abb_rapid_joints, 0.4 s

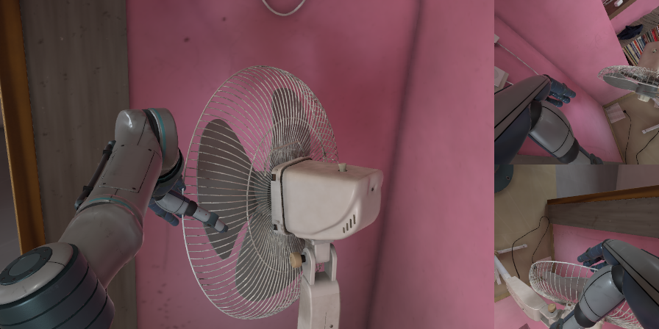R joints 129 43 68 117 -57 -59 -44, 496 -18 1059, 68 -8 -73, -34 85 -41, 93, tips 15 -10 122, 21 103 119, 4 105 123, -13 104 119, -28 101 99. L joints 150 54 78 85 -38 -127 83, 486 288 1334, 0 0 -100, -98 -19 0, 93, tips 15 10 122, 21 -103 119, 4 -105 123, -13 -106 119, -28 -102 98. Torso joints 784. Camera 221 -960 1784, 29 79 -54, 95 -32 4
T_ROB_R: MoveAbsJ [129.0,42.7,68.4,117.0,-57.0,-59.2,-43.8], vmax, fine, tool0;
T_ROB_R: g_MoveTo 93.1;
T_ROB_R: Set_thumb [15.0,-10.1,121.9];
T_ROB_R: Set_index [21.3,103.4,119.1];
T_ROB_R: Set_middle [4.0,105.3,122.8];
T_ROB_R: Set_ring [-12.7,104.2,119.5];
T_ROB_R: Set_little [-28.1,101.3,98.5];
T_ROB_L: MoveAbsJ [150.2,54.1,77.9,84.8,-37.6,-127.2,83.2], vmax, fine, tool0;
T_ROB_L: g_MoveTo 93.1;
T_ROB_L: Set_thumb [15.0,9.7,122.0];
T_ROB_L: Set_index [21.2,-103.4,119.1];
T_ROB_L: Set_middle [4.0,-104.9,122.9];
T_ROB_L: Set_ring [-12.5,-105.6,119.4];
T_ROB_L: Set_little [-28.3,-101.5,98.4];
Set_torso [783.9];

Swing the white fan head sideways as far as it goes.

T_ROB_R: MoveAbsJ [128.8,43.5,68.4,116.5,-56.2,-59.7,-45.2], vmax, fine, tool0;
T_ROB_R: Set_thumb [14.8,-9.7,122.0];
T_ROB_R: Set_middle [3.9,105.1,122.9];
T_ROB_R: Set_ring [-13.3,102.7,120.0];
T_ROB_R: Set_little [-29.2,100.1,99.1];
T_ROB_L: MoveAbsJ [150.1,53.9,77.9,84.6,-37.6,-127.1,83.2], vmax, fine, tool0;
